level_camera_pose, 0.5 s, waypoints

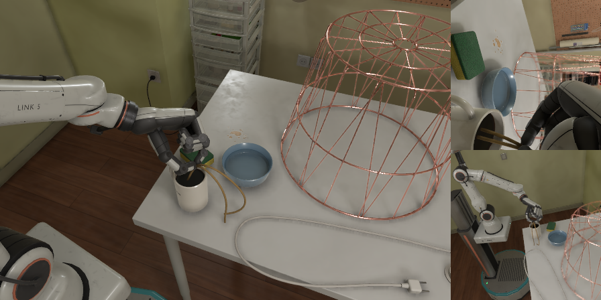R -64 594 490, 54 70 -46, 65 1 76, 0, tips 24 54 156, 27 75 157, 9 63 92, -14 60 82, -31 59 74. Camera 756, 0 74 68, 100 0 0
R484649373554570454565501576000t500500500i500500500m500500500r500500500l500500500

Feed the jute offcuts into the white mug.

R482655374554571454565501576000t500506497i501497498r499500500l501500500
